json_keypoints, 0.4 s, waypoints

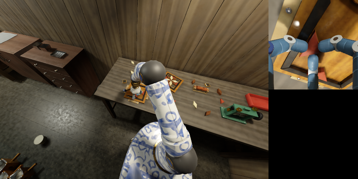R 426 314 824, 1 0 -100, 100 3 1, 19, tips 0 -18 133, 15 8 133, -14 8 133. Base. Camera 7 175 1583, 52 19 -83, 34 -94 0
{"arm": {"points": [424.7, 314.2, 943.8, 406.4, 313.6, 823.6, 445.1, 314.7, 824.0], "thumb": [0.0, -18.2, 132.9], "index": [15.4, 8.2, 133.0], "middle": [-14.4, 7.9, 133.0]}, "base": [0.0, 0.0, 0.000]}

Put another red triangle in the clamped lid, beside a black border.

{"arm": {"points": [422.6, 313.4, 940.9, 411.6, 313.2, 820.8, 435.8, 313.9, 821.0], "thumb": [0.0, -15.3, 131.0], "index": [13.1, 5.8, 131.5], "middle": [-12.4, 5.9, 131.7]}, "base": [-0.1, 0.1, 0.000]}
